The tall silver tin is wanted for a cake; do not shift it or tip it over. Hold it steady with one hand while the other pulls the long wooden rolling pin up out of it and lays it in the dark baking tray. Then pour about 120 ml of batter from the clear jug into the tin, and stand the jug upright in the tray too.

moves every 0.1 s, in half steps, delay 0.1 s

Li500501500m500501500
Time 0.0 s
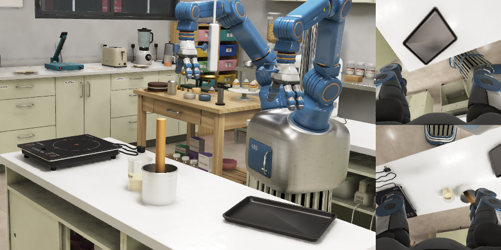C512 R500561761500600500540500408115t500428616i515570617m485570617e544507824 L577570671500600500460500592115t500572616i515429617m485429617e624496729

R498502502498502500500 L498500500500500502500t500495500i500506500m500506500
R494506505496506498500 L494500497500502504500t500488500i500512500m500512500
R489512507494512497500 L487500493501504506500t500488500i500511500m500511500
R483518508489518495500 L481502492501506510500t500489499i500511499m500511499
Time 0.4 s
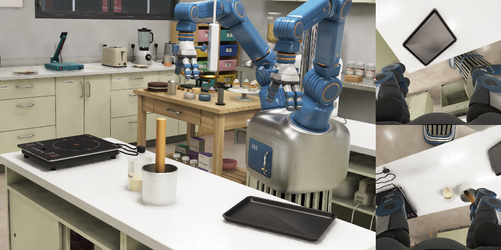C512 R498562761501600497536497407115t500428616i515570617m485570617e543508825 L575570670497600500461499592101t500563617i515439618m485439618e624496728

R477526510483522494500 L475504488502508516500t500490499i500511499m500511499
R473532513481526492500 L471504487504510518500t500489500i500511500m500511500
R471534515481530492500 L469504487504510518500t500488500i500511500m500511500
R471536513479532492500 L467504487502510520500t500497500i500503500m500503500
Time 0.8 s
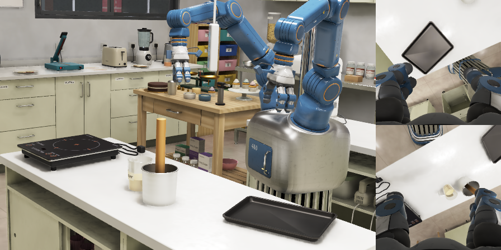C512 R492570764505598482513481403115t500428616i515570617m485570617e540509831 L568571667484599503469492595075t500549616i515452617m485452617e621498726

R473538509479530490500 L467504489502510520500t500491500i500508500m500508500
R475536508479530492500 L467504491504512520500t500497500i500504500m500504500
R474538506481530492500 L465506489504512520500t500494500i500505500m500505500
R474540502481530492500 L465506489502510520500t500487498i500510499m500510499
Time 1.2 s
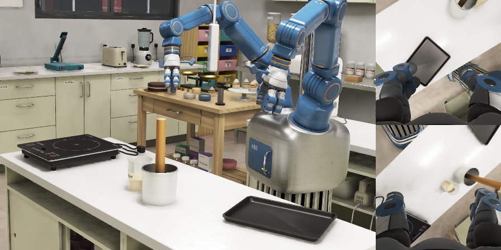C512 R487577766506594467492468406115t500428616i515570617m485570617e537510837 L562572665471596507478486597066t500545616i515456617m485456617e619500723

R476542498479530492500 L465506493502510520500t500499500i500501500m500501500
R480540498479530492500 L465506495502510518500t500502500i500498500m500498500
R481540494479528492500 L465506495504510520500
R483540490479530492500 L466506497504510520500i500497500m500497500
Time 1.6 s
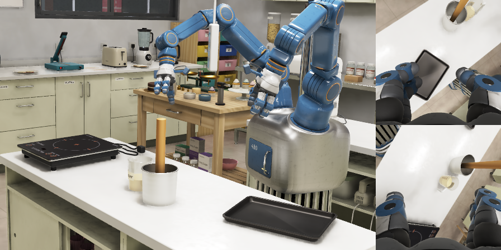C512 R482587765503588452469455416115t500428616i515570617m485570617e533514841 L554574663459590512488482598063t500543616i515458617m485458617e616503719

R487542485481530492500 L466506497502510520500t500502500
R492540483481530490500 L464506499502510520500
R494538478479530492500 L464506499504510518500
R496536474479530492500 L466506499504510518500
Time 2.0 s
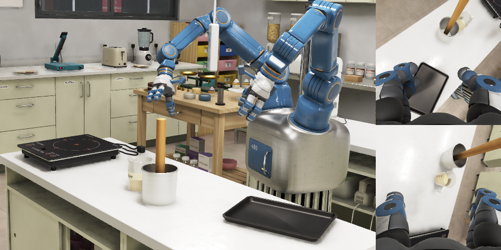C512 R479597760495578438446446436115t500428616i515570617m485570617e529518843 L545575663446582518500478598066t500545616i515457617m485457617e614507715

R501534470479530492500 L466508503502512520500
R503532468481530492500 L466508503502510520500
R507530467481530492500 L464506503504510520500
R509528465479528492500 L464508505504510520500
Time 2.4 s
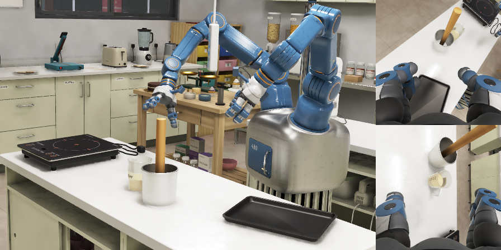C512 R480604753484569430430442459115t500428616i515570617m485570617e526523844 L537577663436573525511477597066t500545616i515457617m485457617e612511711

R511528463479530492500 L466508505502510520500
R512524461479530492500 L465506507502510520500
R514520460479530492500 L467508509504510520500
R516520460479530492500 L467508509504510518500
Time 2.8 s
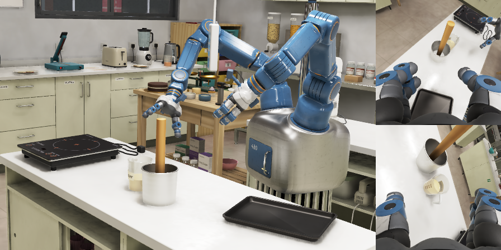C512 R483610744472559424419443485115t500428616i515570617m485570617e520532846 L529579665429563532522477595066t500545616i515457617m485457617e610516707

R516518458479530492500 L467508509504510518500
R516516458479530492500 L465508511504512520500
R518514460481530492500 L467508511502510520500
R518514458481530492500 L467508513502510520500
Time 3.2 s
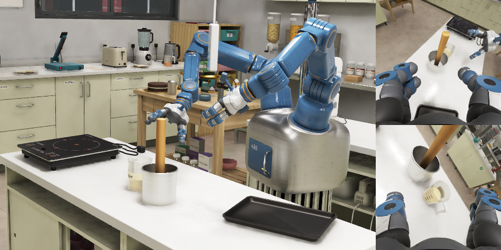C512 R486613735458550424415448513115t500428616i515570617m485570617e514546844 L521581667423551539533479592066t500545616i515457617m485457617e607522703

R520512458479530492500 L467506513504510520500
R520512458479530492500 L467508513504510520500
R520512458479530492500 L467508513502510518500
R520510458479530492500e499564452 L469508515502510518500
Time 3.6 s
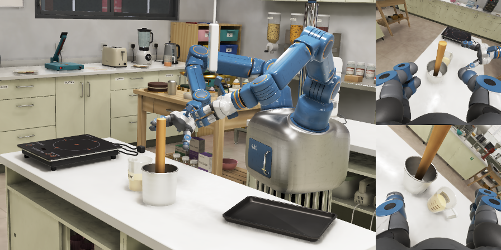C512 R491616725444542428418458539115t500428616i515570617m485570617e512560836 L514583670420539546543483589066t500545616i515457617m485457617e604529699

R520508458481530492500e503562451 L469508515504510520500
R522508458481530492500e508556441 L467510517504512520500
R522508456479530492500 L467508517504512520500
R522508456479530492500 L469510517504510520500
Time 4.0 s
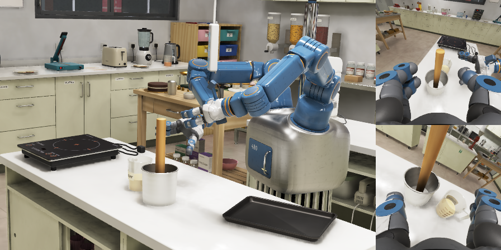C512 R495618717433537436426470560115t500428616i515570617m485570617e514572823 L507585673420528553552487585066t500545616i515457617m485457617e600539696

R520504456479530492500 L469508517502510518500
R520504456481530492500 L470508519502510518500
R516504456481530492500 L470508519504510520500
R512504459479530492500 L470508519504510520500
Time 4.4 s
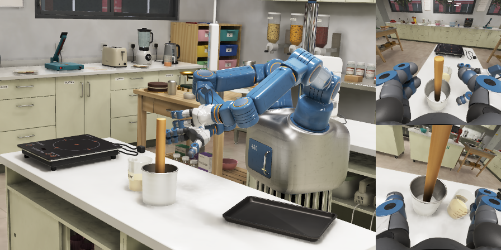C512 R498619707422533447441485579115t500428616i515570617m485570617e521581808 L500587677421515560559493580066t500545616i515457617m485457617e594549694

R508504461481528492500 L472508519502510518500
R505502467483524494500 L475506516504508516500
R502500478487518495500 L481504514503506512500
R501500486492512497500 L489502509501504508500
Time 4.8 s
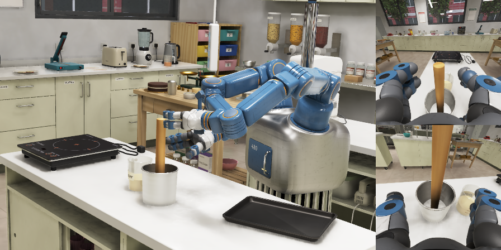C512 R500620700415532458456498590115t500428616i515570617m485570617e530585796 L495588680424505565565499576066t500545616i515457617m485457617e589559695

R499500494496506498500 L495500507500502504500
hold
hold
hold
hold
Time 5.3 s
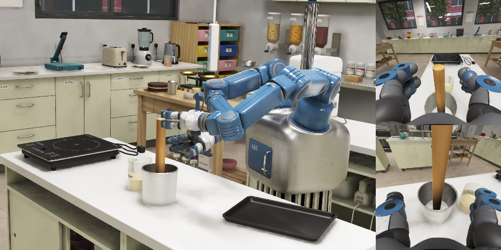C512 R499620699414531460458500591115t500428616i515570617m485570617e531586795 L494589681424504565565500576066t500545616i515457617m485457617e588560695

hold
R500498500
R500496500
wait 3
R500504500e500512504 L500504500
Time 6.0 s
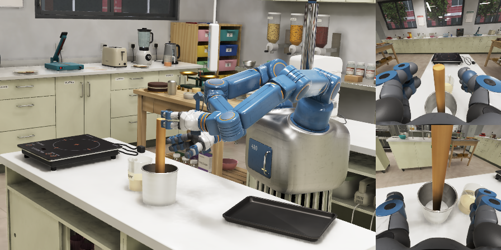C512 R499620699414531460458500591115t500428616i515570617m485570617e531585795 L494589681424504565565500576066t500545616i515457617m485457617e588560695

R500518500e502524502 L500518500e498518500
R500534502e502532500 L500534500e498532500
R502542500e502536498 L502540500e498540500
R502544500e502542498 L502542500e498542500
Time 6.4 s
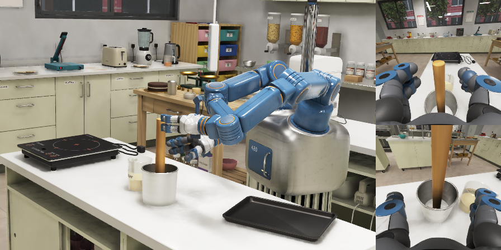C512 R499626699414531460458500591115t500428616i515570617m485570617e531592795 L494595681424504565565500576066t500545616i515457617m485457617e588567695

R502538500e500540500 L500538502e500540500
R500538502e500540500 L500538502e500540500
R500536500e500538500 L502536500e500538500
R500538500e500540500 L502538500e500540500
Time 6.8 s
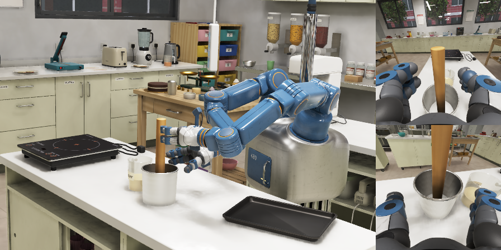C512 R499635699414531460458500591115t500428616i515570617m485570617e531601795 L494604681424504565565500576066t500545616i515457617m485457617e588575695

R502536500e500540500 L500536500e500540500
R502526502e498534500 L500526500e500532500
R500510500 L502510500
L502500502
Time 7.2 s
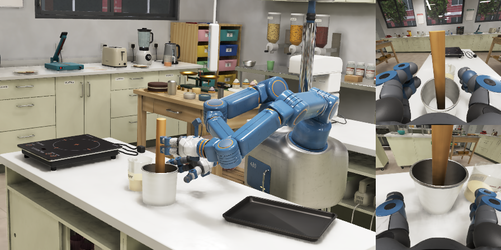C512 R499641699414532460458500591115t500428616i515570617m485570617e531608795 L494610680424504565565500576066t500545616i515457617m485457617e588582695

hold
hold
hold
R496502498 L496502504t500497500i500503500m500503500
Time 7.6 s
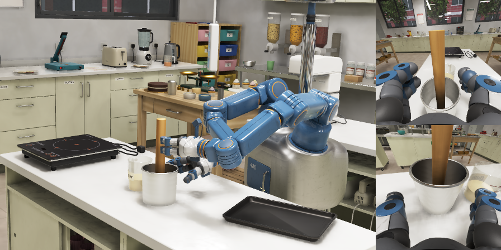C512 R499641699414531460458500591115t500428616i515570617m485570617e531607795 L494610681424504565565500576066t500545616i515457617m485457617e588581695

R490504497 L489500511t500492500i500508500m500508500
R481510492 L478500520t500498500i500502500m500502500
R473514489 L470502527t500492498i500506499m500506499
R469514487 L469502531t500496500i500504500m500504500
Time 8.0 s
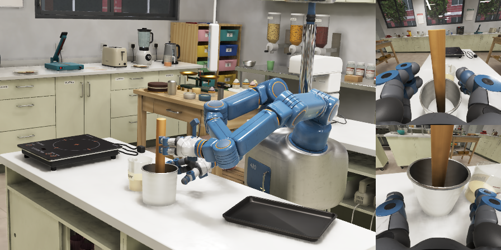C512 R495643697414531460458500591115t500428616i515570617m485570617e533608794 L490610684425504565566500576057t500540616i515461617m485461617e585582697

R469512487 L471500529t500495500i500505500m500505500
R477508490 L478500520t500497501i500504501m500504501
R485506493 L485500513t500496500i500503500m500503500
L493500507t500489497i500508498m500508498
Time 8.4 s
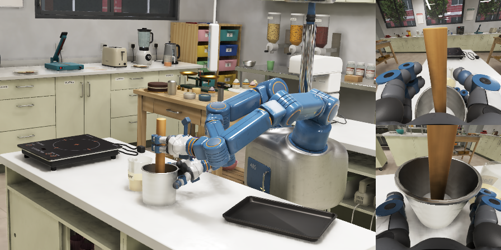C512 R490645695414531460458500591115t500428616i515570617m485570617e535609792 L485611689424504565565500576048t500536616i515465617m485465617e582582699

Lt500498499i500502499m500502499
Lt500501500i500501500m500501500
Li500498501m500498501
Rt500501500i500497500m500497500 Lt500499501i500501501m500501501
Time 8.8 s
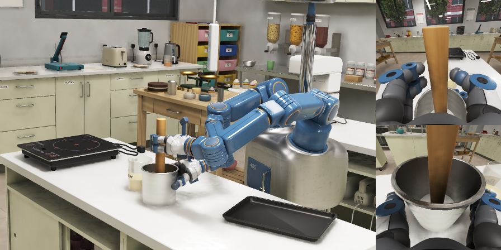C512 R489645695414531460458500591115t500428616i515570617m485570617e535609791 L484611689424504565565500576041t500532615i515468617m485468617e582582699

Rt500508500i500492500m500492500 Lt500492501i500507501m500507501
Rt500508502i500496501m500496501 Lt500489500i500512500m500512500
Rt500508503i500495502m500495502 Lt500489500i500512500m500512500
Rt500500499i500498499m500498499 Lt500497499i500503499m500503499
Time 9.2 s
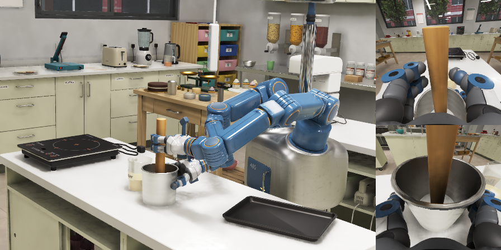C512 R489645695414531460458500591108t500434617i515565618m485565618e535609792 L484611689424504565565500576029t500526616i515474618m485474618e582582699

Rt500497499i500500499 Lt500493497i500505497m500505497
Rt500496498i500503499 Lt500487492i500510494m500510494
Rt500499499i500501500m500499499 Lt500483490i500514493m500514493
Rt500508502i500493502m500495502 Li500513494
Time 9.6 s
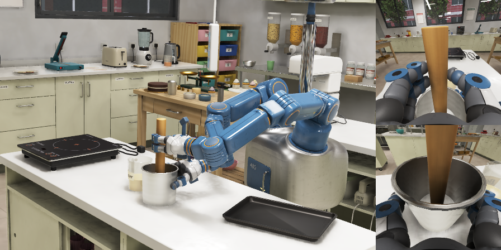C512 R489645695414531460458500591109t500433616i515566617m485562617e535609792 L484611689424504565565500576026t500524615i515476617m485476617e582582699

Rt500517504i500485503m500488503 Lt500484491i500514494m500514494
Rt500503500i500496500m500499500
Rt500503501i500497501m500497500
Rt500512502i500491502m500491501
